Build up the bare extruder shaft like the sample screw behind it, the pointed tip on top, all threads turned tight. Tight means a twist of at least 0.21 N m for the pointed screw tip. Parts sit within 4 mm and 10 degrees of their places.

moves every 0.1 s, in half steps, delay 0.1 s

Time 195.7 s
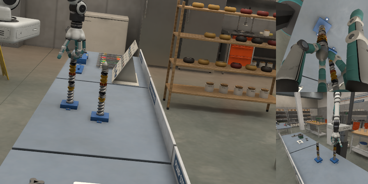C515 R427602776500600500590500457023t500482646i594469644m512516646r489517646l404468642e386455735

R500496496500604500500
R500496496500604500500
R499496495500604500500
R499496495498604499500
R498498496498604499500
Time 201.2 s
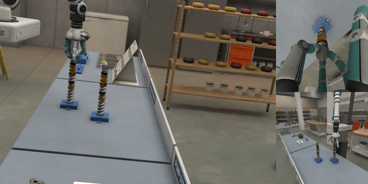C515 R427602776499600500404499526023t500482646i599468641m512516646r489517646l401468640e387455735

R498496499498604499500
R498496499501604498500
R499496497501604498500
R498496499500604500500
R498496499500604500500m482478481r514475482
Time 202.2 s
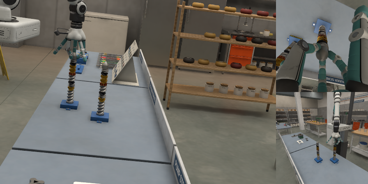C515 R427602776500600499560501580023t500482646i600468640m512516646r489517646l400467640e386455735

R501496498501604498500
R501496498500604500500
R502496497500604500500
R500496496500604500500
R500496496500604500500
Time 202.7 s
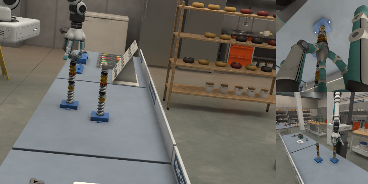C515 R427602776500600500600500495023t500482646i600468640m512516646r489517646l400467640e386455735

R500498496500604500500
R500496496500604500500
R500496496500602500500
R500498496500602500500t501530478i499500500m482478482r513475482
R499496495498604499500
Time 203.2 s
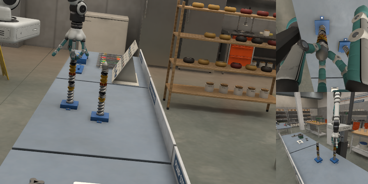C515 R427603776499600500560500420023t500482646i600468640m512516646r489517646l400467640e387456735

R499496495498604499500
R498498496500604500500
R498496496501596498500
R498496496498582499500
R497496498500558500500
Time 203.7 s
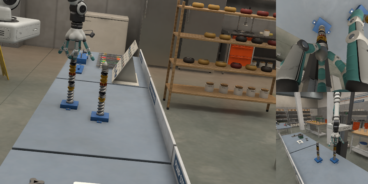C515 R428603776500600500469500405023t500481646i595469643m510516645r487516646l400467640e387455735

R497496498500528500500m485478482r516476482
hold
hold
R498496496500496500500t500525483m487482486r513480486
R498496496500492500500t500510495i502499499m495493496r505492496
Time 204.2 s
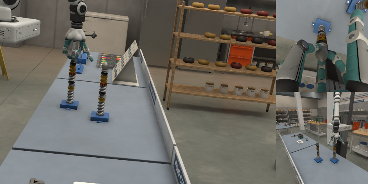C515 R427603776500600500445500416023t500481646i594469643m511516646r488516646l400467640e387456735

R497496498500488500500t500499500i501500500m501500500r501500500
R497498498500484500500m501500500r500501500
R498498499500466500500m501500500
R498498499500444500500t500500499m500500499r500501499
R498498499500420500500t500498499i504498497m502502499r499502499l498499498
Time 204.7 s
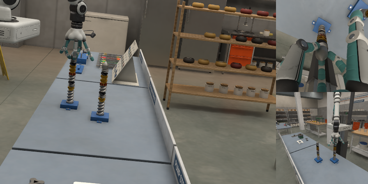C515 R427602776500600500460499409027t500478647i594470644m512518646r486517647l400467640e387455735

R498498496500404500500t500495499i507497495m504505499r498505499l495498496
R498498496500398500500t500495500i509497494m504505501r498505500l492497493
R499498497502398501500i513496491m502503501r499503500l492498494
R498498499502398501500i510497493r499501501
R498498499500398500500i511497491l491497492
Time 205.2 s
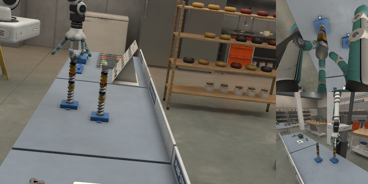C515 R427602776500600499544500410038t500473646i600467640m515522646r484522646l397466637e387455735

R498498499500398500500
R499498497500398500500l496499497
R499500497500396500500i503499497l496499496
R499498497500396500500i502499498
R498498499500398500500
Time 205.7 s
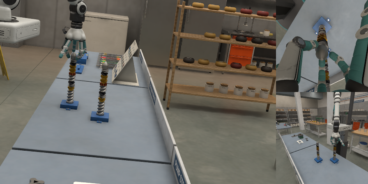C515 R427602776500600499600500495039t500473646i611464631m515522646r484522647l389464631e387455735

R497498498500398500500
R497498498500398500500
R499498497500398500500
R499498497499398502500
R498498499499396502500
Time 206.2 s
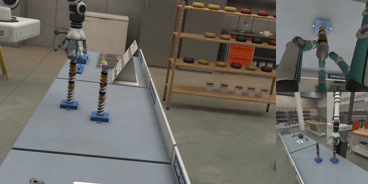C515 R427602776500600500561500579039t500473646i613463629m515522646r484522647l387463629e386455735

R498498499500396500500t500502500m500498500r502498499
R498500499500398500500t500504500m498496500r503496499
R498498496500402500500t500504500r503496500
R498498496500414500500t500504500m497497500r502497500
R499498497500434500500t500504500m497496500r502497500
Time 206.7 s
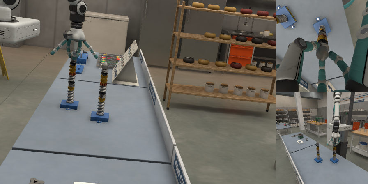C515 R427602776500600499480501598032t500476646i613463629m514520646r486519646l387463629e386455735

Rt500504500r503496500
R498498499500502500500t500504500m501500500r500501500
R497498498500534500500t500506497m496494497r504495497l501500501
R498500496500560500500t500518489i497501503m489485490r510486490l504501504
R499500497500580500500t500527481i494502505m484478484r515478484l506502505
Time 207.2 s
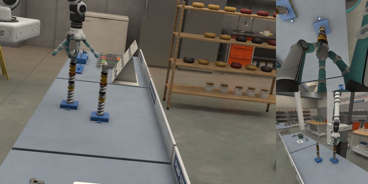C515 R427602776500600499468501595026t500481646i613463629m513517647r488518646l388463629e386455735

R498498499501592498500t500524484i494502505m485481486r513480486l506502505
R498498499501596498500t500526482i494502505m484479484r514478485l506502505
R498496499500596500500t500528479i494502505m482478482r514476483l506502505
R498496499500598500500i494502505l506502504
R498498499501596498500t500526482i494502504m483480484r513478485l506502504
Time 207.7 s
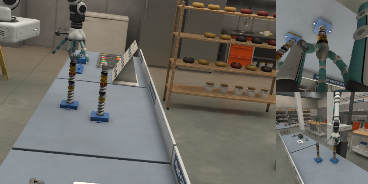C515 R427603776500600499551501586023t500482645i604466637m512516646r489517646l397466637e387456735

R499498497501586498500t500522486i496502503m486483487r510482488l506502504
R501496498500576500500i497501502l507502504
R501498498500568500500t500520487i496501502m486484488r509482489l507502504
R500498500500558500500t500523484i498501501m484483486r510480487l505502503
R498496499500532500500t500527481i498501501m482481484r511478485l504502502
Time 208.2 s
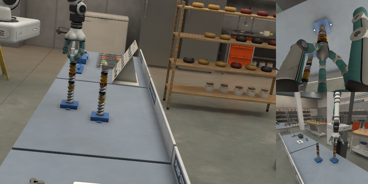C515 R427603776500600499594500534023t500481646i598468641m513516646r490517646l406469643e387456735

R499498497500510500500t500529479i497501502m480479482r513476483
Rl502501501
Rl502500501
R499496497501508498500i499500500
R499496497501532498500
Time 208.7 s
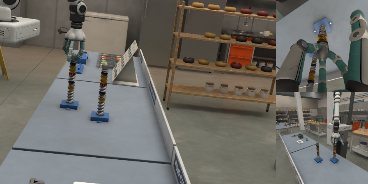C515 R427603776500600499598500520023t500481645i594470644m512516646r490517646l410471645e387456735

R501498498500556500500
R501496498500566500500t501529479i498501501r512476483
R501496498500568500500
R499498497500568500500
R499496497501570498500
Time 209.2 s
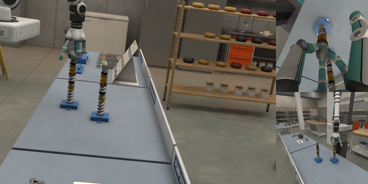C515 R427603776500600499595500468023t500481645i592470644m512516646r489516646l411471645e387456735

R501496498501570498500
R501496498500562500500
R501496498500538500500t501529479i498500500m480480482r512476483
hold
hold
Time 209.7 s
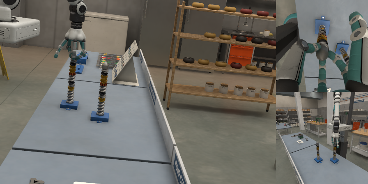C515 R427603776500600500569500427023t500481645i590471645m512515646r489516646l411471645e387456735

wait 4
Rt501529479i500500501m479481482r511475483
hold
R501496498500514500500
R501496498500538500500
R501496498500556500500
R502496497501560498500
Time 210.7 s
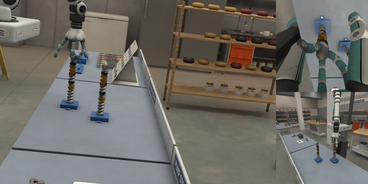C515 R427603776499600500555500417023t500481645i589471645m512516646r489516646l411471645e387456735

R502496497501546498500
R499496497500522500500t501529478i500500499
Rt501529479
Rt501529479m478481482r515479484
R500496496t501529479r517480484
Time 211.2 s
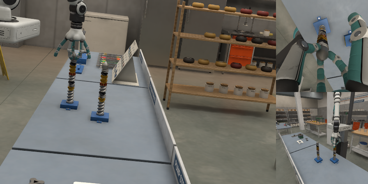C515 R427603776500600500532500405023t500482645i589471645m512516646r485513645l411471645e387456735

Rt501516491m489489492r509489493
Rt500499500m500499500r501500500
Rm501500500r500501500
hold
Rt500501499m500501499r500501499
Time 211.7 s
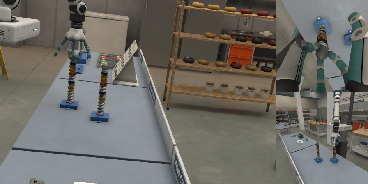C515 R427602776500600500532500405027t500478646i589471645m513517647r484514646l411471645e387455735

Rt500501499m501501500
Rt500497499i501500500m503505500r498505500l498500499
Rt500492499i510497495m505506500r497509500l488496493
Rt500491500i513496492r498509501l485495491
Rt500495501i515495490r500506501l485495490
Ri514495490m501502501l488496491
Ri510497492l491497492
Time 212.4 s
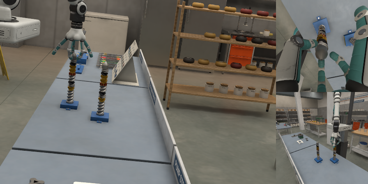C515 R427602776500600500532500405043t500470646i601467638m517523646r482523646l398467638e387455735

R498498499500498500500i506498495l493498495
R498498499500494500500i503499497
R498498499500472500500
R498500496500436500500
R498500496500412500500
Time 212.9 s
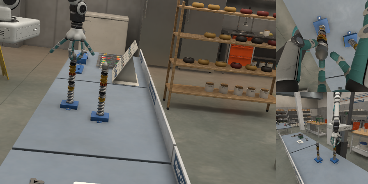C515 R427602776500600500540500408044t500470646i612464630m518524647r482524646l388463629e387456735

R499498497500404500500i501500500
R498498499500410500500
R498498499500422500500
R498498499500446500500t500503500m497497499r502498500
R499498497500476500500t500504500m497495499r503497500
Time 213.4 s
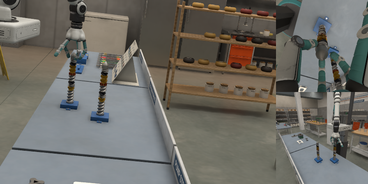C515 R427603776500600499594500466044t500470646i613463629m518524647r482524646l388464629e387456735

Rt500504500m497495500r503497500
Rt500504500m498496500r503496500
Rt500504500m497497500r502496500
Rt500504500m497496500r503496500
Rt500504500m497496500r503496500
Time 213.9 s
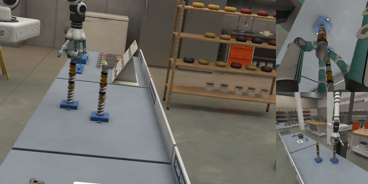C515 R427603776500600499597500477032t500476646i613463629m514519647r486519647l388464629e387456735

Rt500500501m497496500r503496500
Rt500499500m500500499r503496500
Rt500507497i499500501m496495497r503496497
Rt500520489i497501503m490486491r509487491l504501504
Rt500529481i494502505m485479484r514480484l506502505
Rt500523486i493502506m488483488r511484488l506502505
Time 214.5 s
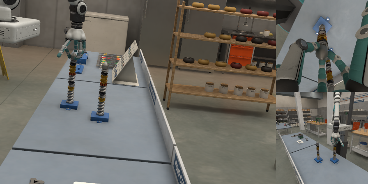C515 R428603776500600499597500476024t500479646i612464630m511516646r489516646l388464630e387456735

Rt500524485i494502505m487482487r511483487l506502505
Rt500526483i494502505m486480485r513480486l506502505
Rt500529480i494502505m484477483r514478484l506502505
Rt500530478i494502504m483476481r515477482l506502504
R498496499500516500500i497501502l505502503
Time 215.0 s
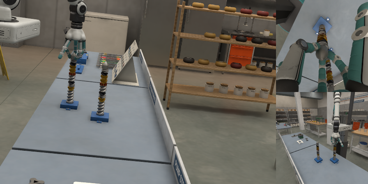C515 R427603776500600499597500477022t500480646i603467638m511515646r490515646l397467638e387456735

R498496499500546500500
R498496499501568498500t500530479m483477481r514477482l505501503
R498496499501574498500m481478481r512476482l505502503
R499496502503558499500m478479480r511476483
R502496501502530501500
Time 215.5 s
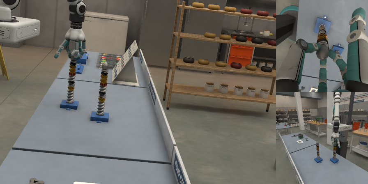C515 R427603775500600499583499444023t500480646i597469642m515514646r492516645l404469642e387456735

R502496501500510500500m475480480r510476483l502500501
hold
Rt501529479m477482481r512475482
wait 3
R498496496t501529479m476482481
hold
hold
R498496496500528500500t501529480m476483481
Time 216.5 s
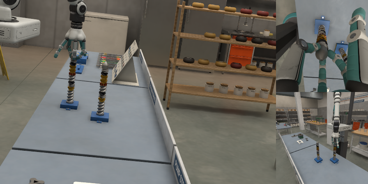C515 R427603776500600500571500429022t500480645i597469642m514513646r490516646l408470644e387455735

R498496496500556500500
R498496496500566500500
R498496496500562500500t501529480m476483481r509472482
R498496496500540500500t501529480m476482481r507472482
R494496494500516500500t501528480r507470481
